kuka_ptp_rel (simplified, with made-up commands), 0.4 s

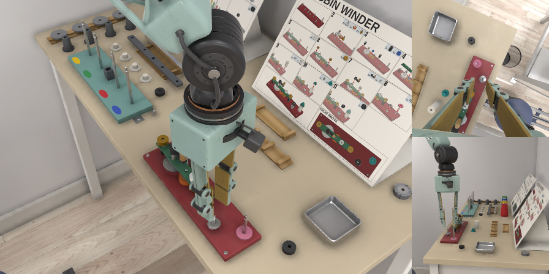R joints 34 36 105 0 39 41, 655 -421 910, 0 0 -100, -97 -26 0, 37. Torso joints 57. Camera 358 -846 1602, 39 59 -71, 83 -56 -1

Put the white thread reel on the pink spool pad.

PTP_REL {A1 -5.91, A2 -0.31, A3 -1.35, A4 0.08, A5 1.40, A6 5.86}
GRIP(39.9)
